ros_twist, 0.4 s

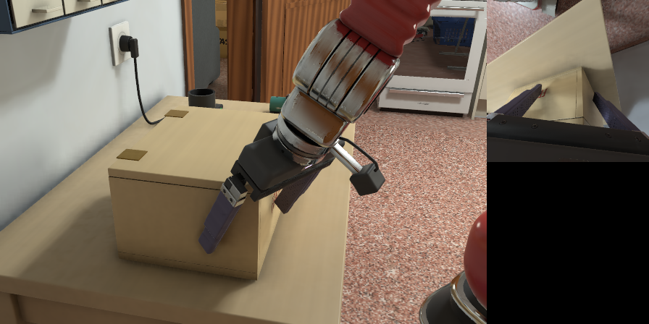R 314 437 64, 50 7 -86, -18 98 -2, 128. Camera -163 745 421, 77 -48 -43, -53 -85 0

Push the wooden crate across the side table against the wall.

twist: {linear: {x: 0.168, y: 0.008, z: 0.001}, angular: {x: 0.00, y: 0.00, z: 0.00}}
gripper: {position: 0.128}
